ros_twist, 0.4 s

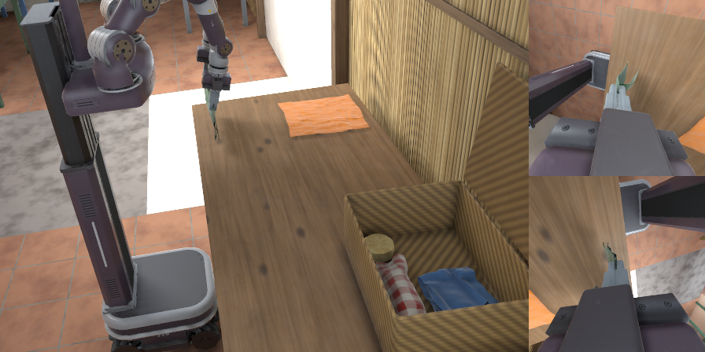R 327 56 171, -25 1 -97, -97 -1 25, 3. L 324 311 172, -25 0 -97, 97 -1 -25, 3. Base. Camera 273 -1733 1011, 10 83 -54, 98 -17 -8

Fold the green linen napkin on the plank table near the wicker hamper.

right_twist: {linear: {x: -0.086, y: 0.000, z: 0.006}, angular: {x: 0.00, y: 0.11, z: 0.01}}
right_gripper: {position: 0.006}
left_twist: {linear: {x: -0.086, y: 0.001, z: 0.009}, angular: {x: 0.00, y: 0.12, z: 0.00}}
left_gripper: {position: 0.005}
cmd_vel: {linear: {x: 0.000, y: 0.000}, angular: {z: 0.000}}
